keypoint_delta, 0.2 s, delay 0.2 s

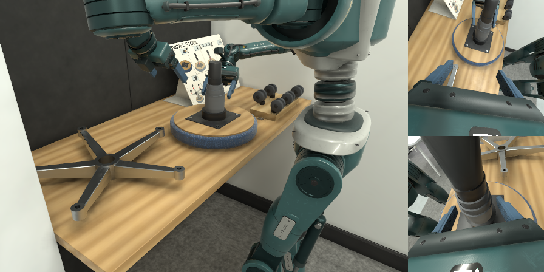R 48 360 1071, -31 54 -79, -93 -1 36, 89. L -102 234 855, 35 74 57, 85 0 -53, 100. Base. Camera 507, 0 45 89, 100 -1 0

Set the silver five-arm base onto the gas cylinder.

R533476564499500501499500501 L448545482472535454474534457 B500500500
